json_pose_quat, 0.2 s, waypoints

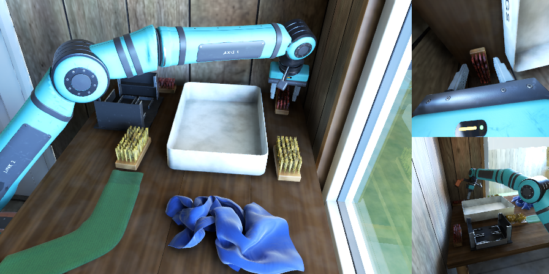R 1021 -253 78, 26 24 -94, -68 73 0, 58. Base. Camera 264 -859 587, 48 65 -59, 81 -58 3
{"arm": {"position": [1.021, -0.253, 0.078], "rotation": [0.165, -0.362, 0.915, 0.064], "gripper": 0.058}, "base": [0.000, 0.000, 0.000]}

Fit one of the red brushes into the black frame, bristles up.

{"arm": {"position": [1.030, -0.248, 0.084], "rotation": [0.165, -0.358, 0.917, 0.065]}, "base": [0.000, 0.001, 0.000]}
